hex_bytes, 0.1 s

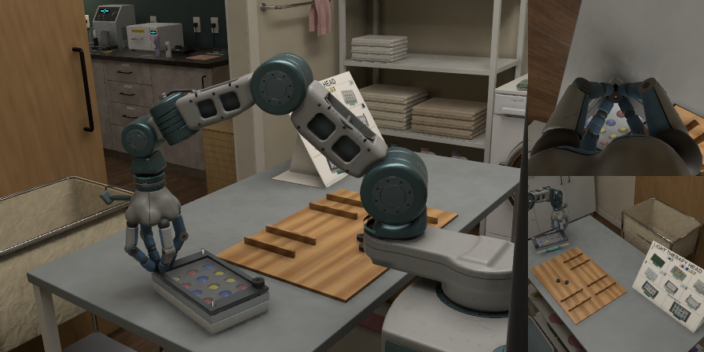R -240 564 1170, 0 100 0, 84 0 54, 18, tips 0 -18 157, 18 0 157, 0 19 157, -20 0 157. Base. Camera 634, -2 32 95, 100 5 0

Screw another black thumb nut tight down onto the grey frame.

8048038018037FC9ADFA78007DA81985580083C8008638337B6800826800800800
